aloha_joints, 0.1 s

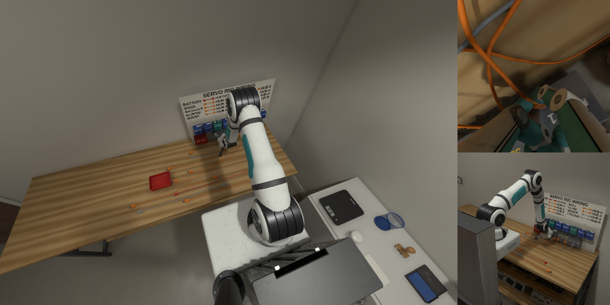R joints 4 61 103 -6 -25 2, 704 -29 50, 66 0 -76, 76 0 66, 38, tips 0 28 100, 9 -2 148, 16 22 108, -15 20 107, -8 -3 147. Torso joints 875. Camera 10 163 950, 53 -19 -83, -33 -95 0
[0.063, 1.067, 1.789, -0.100, -0.432, 0.040, 0.24, 0.000, 0.028, 0.100, 0.009, -0.002, 0.148, 0.016, 0.022, 0.108, -0.015, 0.020, 0.107, -0.008, -0.003, 0.147, 0.875]

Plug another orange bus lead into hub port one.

[0.062, 1.073, 1.768, -0.101, -0.419, 0.042, 0.24, 0.000, 0.028, 0.100, 0.002, -0.002, 0.145, 0.016, 0.022, 0.108, -0.015, 0.021, 0.107, -0.001, 0.002, 0.142, 0.875]
